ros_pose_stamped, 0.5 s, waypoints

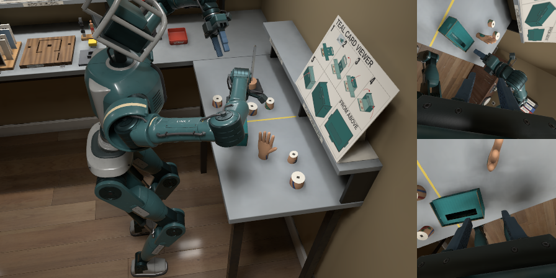R 420 -83 147, 1 0 -100, -18 -98 0, 60. L 392 101 343, 19 -74 -65, 33 -57 75, 43. Base. Camera 135 -1083 1124, 12 68 -72, 99 -16 1
right_pose: {position: {x: 0.4204, y: -0.0827, z: 0.1470}, orientation: {x: -0.996, y: 0.088, z: -0.006, w: 0.001}}
right_gripper: {position: 0.0598}
left_pose: {position: {x: 0.3920, y: 0.1010, z: 0.3426}, orientation: {x: 0.887, y: 0.193, z: 0.013, w: 0.420}}
left_gripper: {position: 0.0435}
base: {forward: 0.0000, left: 0.0000, turn_left: 0.000}

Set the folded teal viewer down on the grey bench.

right_pose: {position: {x: 0.4082, y: -0.0994, z: 0.1879}, orientation: {x: -0.996, y: 0.088, z: -0.005, w: 0.001}}
left_pose: {position: {x: 0.3919, y: 0.1009, z: 0.3425}, orientation: {x: 0.887, y: 0.193, z: 0.014, w: 0.420}}
left_gripper: {position: 0.0505}
base: {forward: -0.0001, left: -0.0002, turn_left: 0.000}
